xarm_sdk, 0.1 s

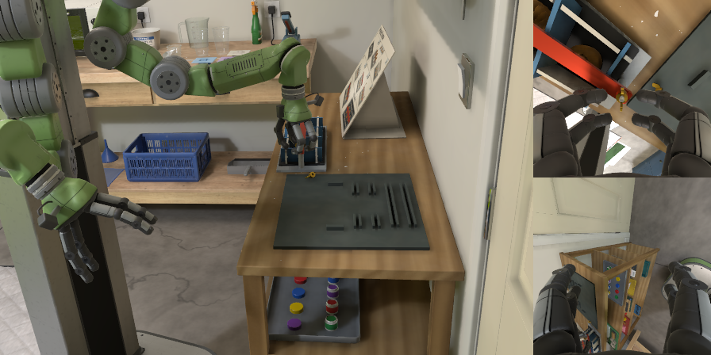R 335 -313 129, 56 22 -80, -73 -32 -60, 126, tips 18 -74 147, 18 74 147, -18 74 147, -18 -74 147. L 425 329 63, 1 0 -100, 79 -61 0, 36, tips 19 25 131, 18 -27 131, -18 -21 130, -18 21 131. Base. Camera 937 -977 640, -38 82 -42, 92 39 -6
right.set_servo_cartesian([334.6, -312.7, 128.7, -143.1, -1.2, -67.2])
right.set_gripper_position(850)
right.move_thumb(18.4, -73.8, 146.7)
right.move_index(18.4, 73.7, 146.7)
right.move_middle(-18.4, 73.7, 146.7)
right.move_ring(-18.4, -73.6, 146.7)
left.set_servo_cartesian([424.6, 329.3, 63.1, 179.8, -0.2, 52.5])
left.set_gripper_position(239)
left.move_thumb(18.8, 25.0, 131.4)
left.move_index(18.4, -26.5, 131.0)
left.move_middle(-18.4, -21.0, 130.3)
left.move_ring(-18.4, 21.5, 130.7)
base.move(0.0, 0.0, 0.0)

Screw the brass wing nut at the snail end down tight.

right.set_servo_cartesian([334.7, -312.8, 128.6, -143.1, -1.2, -67.2])
right.move_index(18.4, 73.6, 146.7)
left.set_servo_cartesian([430.9, 325.7, 63.5, 179.9, -0.1, 77.7])
left.set_gripper_position(253)
left.move_thumb(18.8, 26.2, 131.4)
left.move_index(18.4, -26.2, 130.9)
left.move_middle(-18.4, -25.3, 130.5)
left.move_ring(-18.4, 25.9, 130.9)
base.move(0.0, -0.1, 0.0)
